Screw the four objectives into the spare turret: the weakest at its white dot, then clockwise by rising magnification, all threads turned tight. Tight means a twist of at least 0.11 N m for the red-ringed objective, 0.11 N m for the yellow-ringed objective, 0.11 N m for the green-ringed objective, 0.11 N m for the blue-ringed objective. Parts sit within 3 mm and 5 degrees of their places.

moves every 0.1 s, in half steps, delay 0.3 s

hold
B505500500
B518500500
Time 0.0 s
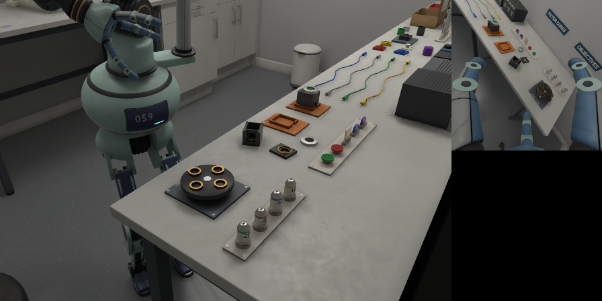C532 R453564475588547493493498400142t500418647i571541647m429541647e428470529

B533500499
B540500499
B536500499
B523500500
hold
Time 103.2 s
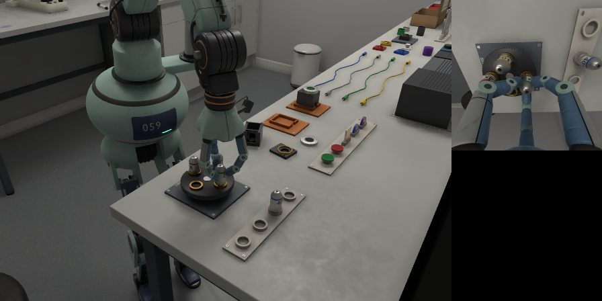C532 R496613415500600500525500403019t500483646i516508646m485509646e465494474

R500500500500608500500
R500502500500608500500
R500500500500610500500
R500500500500608500500
R500500500500608500500
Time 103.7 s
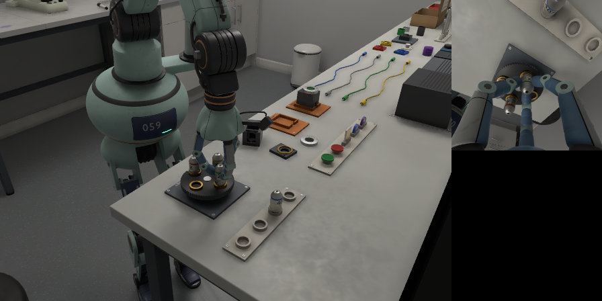C532 R496613415500600500432500427019t500483646i516508646m485508646e465494474

R500498500500606500500
R500498498500608500500
R500496498498608500500
R500496500498600500500
R500496500500564500500i485492491m515490491
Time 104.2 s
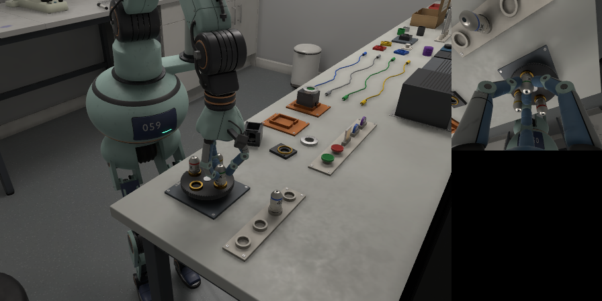C532 R496613415500600501402500519019t500483646i516508646m485508646e465494474

hold
R500496500500504500500
hold
R500500500
hold
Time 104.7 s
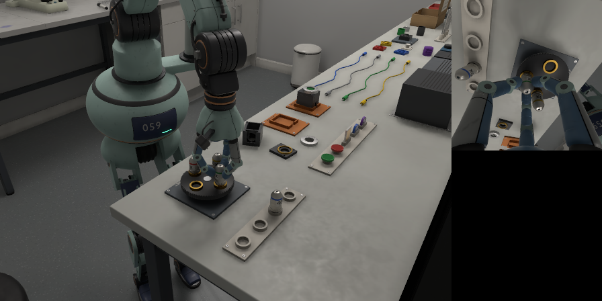C532 R496613414500600500436500577019t500482646i515509646m484508646e465494474

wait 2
R500498500500498500500t500510495i487494493m513492493
R500496500500492500500t500504498i494497497m505496497
R500496500500474500500t500499500i501500500m499500500
R500496500500454500500t500497500i503501500m498502500
R500498500500426500500t500495500i504502500m497503500
R500500500500404500500i504502500
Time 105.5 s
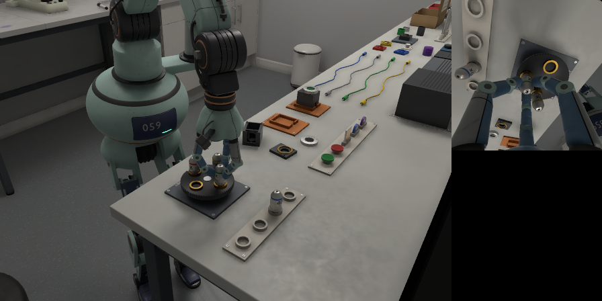C532 R496613414500600500434500575019t500482646i516509646m484508646e465494474

R500502500500394500500i502501500m497502500
R500502500500394500500t500498500i502501500
R498500500500392500500m498501500
R498500500500390500500t500498501i502501501
R500500500500394500500
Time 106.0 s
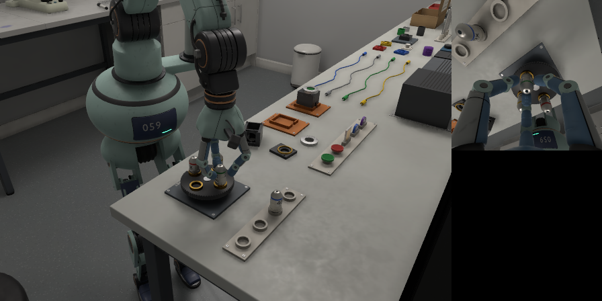C532 R496612414500600500401500514029t500477646i520511646m480511646e465494474

R500500500500394500500
R500500500500394500500m499501500
R500500500500392500500
R500500500500392502500
R500500500498390502500
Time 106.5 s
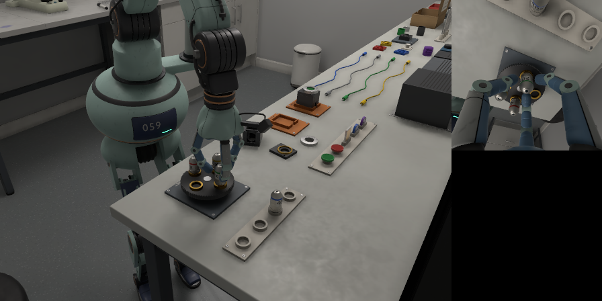C532 R496612414500600500436500424034t500475647i522512647m478512646e465494474

R500500500500392500500
R500500500500392500500
R500500500500392500500
R500500500500394500500
R500500500500392500500
